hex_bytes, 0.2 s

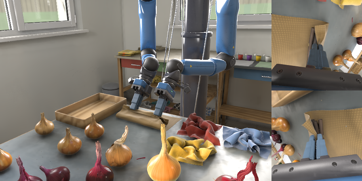R -20 404 991, -38 77 -52, 45 64 62, 7. L 80 403 918, -39 77 -51, -44 -64 -62, 2. Base. Camera 452, -1 31 95, 100 3 0

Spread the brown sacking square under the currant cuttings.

8018197FB81D7FF801EDB7FF7E77FF7F27F67F8F64800800800
